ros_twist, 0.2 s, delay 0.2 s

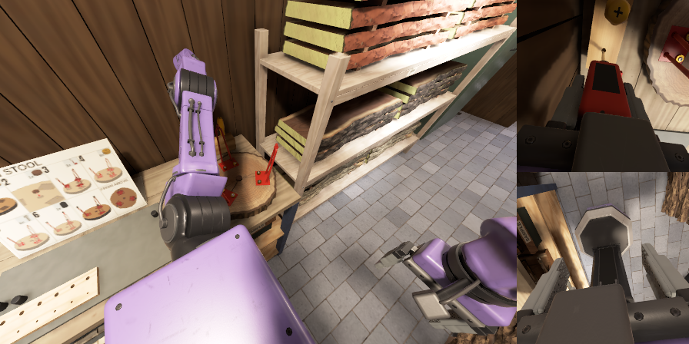R 357 -43 277, 0 0 -100, 0 -100 0, 94. L 249 820 237, -1 0 -100, -4 -100 0, 46. Base. Head 58 49. Camera 92 67 664, 35 56 -75, 85 -53 0

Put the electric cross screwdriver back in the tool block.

right_twist: {linear: {x: 0.000, y: 0.000, z: 0.000}, angular: {x: 0.00, y: 0.00, z: 0.00}}
right_gripper: {position: 0.094}
left_twist: {linear: {x: 0.002, y: 0.000, z: -0.020}, angular: {x: 0.00, y: 0.00, z: 0.00}}
left_gripper: {position: 0.036}
cmd_vel: {linear: {x: 0.000, y: 0.000}, angular: {z: 0.00}}
head: {pan: 0.00, tilt: 0.00}
